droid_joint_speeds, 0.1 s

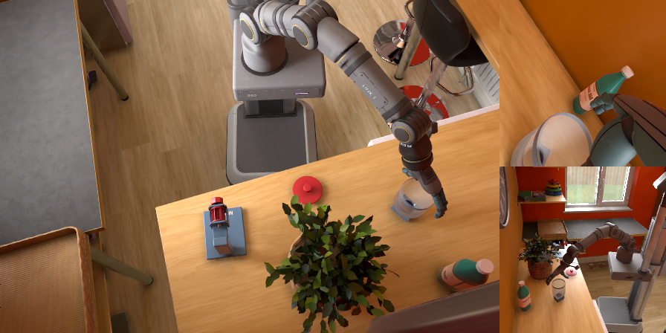R joints -36 46 5 62 -13 36 16, 552 385 153, 0 0 -100, 87 50 0, 81, tips 13 -26 93, 18 105 93, 3 105 96. Torso joints 530. Camera 894 36 1124, -40 -7 -91, 0 100 -8

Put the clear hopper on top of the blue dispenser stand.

[-0.02, 0.05, -0.03, 0.06, -0.02, -0.11, 0.04, 0.00, 0.000, 0.004, 0.012, 0.000, 0.000, 0.000, 0.000, -0.013, 0.011, 0.000]
